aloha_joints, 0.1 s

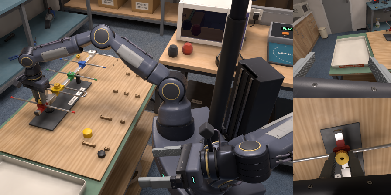R joints 28 51 19 49 -35 77 121, 595 -440 146, 0 0 -100, 76 -65 0, 25. L joints 2 -49 -18 133 32 46 91, 295 255 421, 84 -44 -31, -52 -81 -27, 110. Torso joints 552. Base. Camera 435 667 972, -23 -75 -62, -96 28 1
[0.031, -0.854, -0.312, 2.317, 0.565, 0.798, 1.591, 1.00, 0.485, 0.895, 0.329, 0.863, -0.608, 1.344, 2.112, 0.23, 0.552, 0.000, 0.000, 0.000]

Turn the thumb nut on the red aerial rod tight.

[0.031, -0.854, -0.312, 2.316, 0.565, 0.798, 1.592, 1.00, 0.484, 0.895, 0.325, 0.864, -0.605, 1.344, 2.134, 0.14, 0.552, 0.000, 0.000, 0.000]
